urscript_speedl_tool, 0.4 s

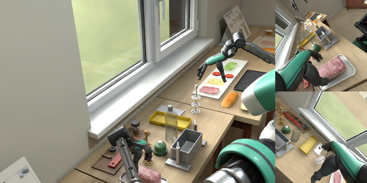R 320 631 1323, -1 100 0, -93 -1 36, 96, tips 15 -12 123, 21 106 124, 4 106 125, -13 107 122, -28 104 102. L -30 806 939, 1 100 0, -55 0 -84, 67, tips 15 -5 124, 24 -88 126, 6 -88 125, -10 -40 66, -21 -39 59. Base. Camera 897, -3 46 89, 100 6 0

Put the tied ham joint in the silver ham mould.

speedl(in_tool([0.000, 0.000, 0.000, 0.00, 0.00, 0.00]), a=5) # right
rq_move(0) # right
set_thumb([0.000, 0.000, 0.000]) # right
set_index([0.000, 0.000, 0.000]) # right
set_middle([0.000, 0.000, 0.000]) # right
set_ring([0.000, 0.000, 0.000]) # right
set_little([0.000, 0.000, 0.000]) # right
speedl(in_tool([-0.001, 0.002, 0.068, 0.00, 0.00, 0.00]), a=5) # left
rq_move(75) # left
set_thumb([0.000, 0.000, 0.000]) # left
set_index([0.000, 0.000, 0.000]) # left
set_middle([0.000, 0.000, 0.000]) # left
set_ring([0.000, 0.000, 0.000]) # left
set_little([0.000, 0.000, 0.000]) # left
set_base([0.000, 0.000, 0.000])
